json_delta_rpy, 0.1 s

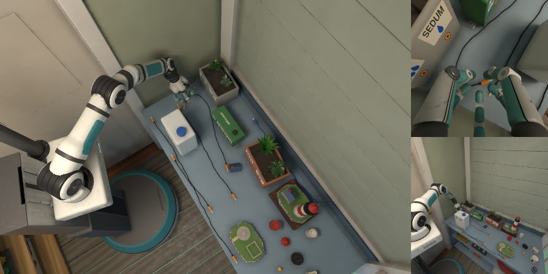R 604 387 99, 25 -30 -92, -94 14 -30, 35, tips 0 -25 146, 24 -7 147, 15 21 146, -15 21 147, -25 -8 147. Base. Camera 529 -333 1474, 7 32 -95, 95 -32 -4

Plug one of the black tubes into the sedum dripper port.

{"arm": {"position": {"x": -4.1, "y": 2.0, "z": -1.6}, "rotation": {"roll": 2.1, "pitch": 1.5, "yaw": -6.4}}}
